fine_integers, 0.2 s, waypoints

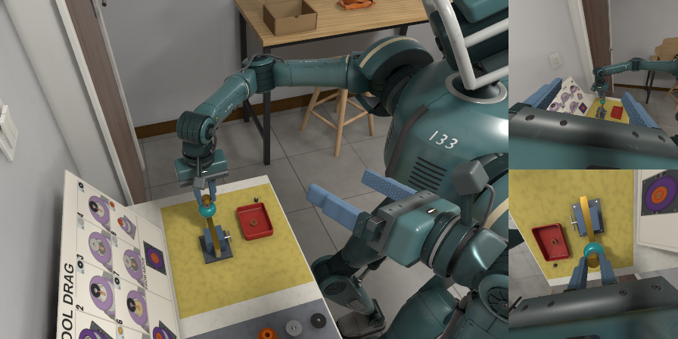R 512 -180 119, 0 0 -100, 100 3 0, 22. L 368 173 461, 42 -90 -11, -86 -35 -38, 110. Base. Camera 577 486 841, -19 -69 -69, -96 29 -2
51160,-18011,11946,-21880,-22511,-6,2191,36791,17335,46103,14767,-14109,16970,11000,0,0,0

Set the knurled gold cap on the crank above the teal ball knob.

51158,-18005,11196,-21888,-22506,-5,0,36792,17338,46099,14766,-14107,16969,11000,-17,-2,0
